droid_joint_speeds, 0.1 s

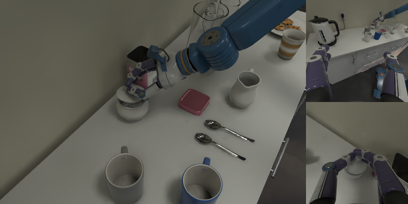R joints 154 55 102 40 26 -9, 656 -520 966, 77 -27 -57, -17 -96 22, 3, tips 0 -12 145, 12 -1 143, -12 17 147. L joints 143 41 66 38 -81 -15, 629 335 1125, 31 -88 -36, -94 -34 3, 126, tips 0 75 145, 12 -74 147, -12 -74 147. Torso joints 653. Camera 697 -30 1436, -13 -66 -74, -98 19 1

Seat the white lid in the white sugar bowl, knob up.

[-0.05, 0.03, -0.03, -0.07, -0.09, 0.09, 1.00, 0.000, 0.000, 0.000, 0.000, 0.000, 0.000, 0.000, 0.000, 0.000, -0.01, 0.01, -0.02, 0.00, -0.01, 0.00, 0.00, 0.000, 0.000, 0.000, 0.000, 0.000, 0.000, 0.000, 0.000, 0.000, 0.000]
